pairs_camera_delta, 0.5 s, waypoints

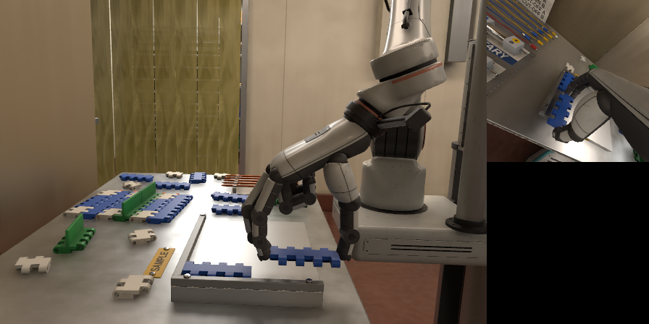R 87 124 663, -2 98 21, -100 -3 6, 94, tips 22 7 177, 34 122 178, 9 122 178, -14 60 80, -31 59 72. Base. Camera 315, 2 -98 -19

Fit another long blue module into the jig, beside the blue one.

position x=+0 y=+5 z=-5 rotation rx=-0.9 ry=-1.5 rz=-0.4 grip=-15 thumb thumb_x=+1 thumb_y=+17 thumb_z=+0 index index_x=-1 index_y=-9 index_z=+0 middle middle_x=+0 middle_y=-9 middle_z=-1 ring ring_x=+0 ring_y=+0 ring_z=+0 little little_x=+1 little_y=+0 little_z=+0
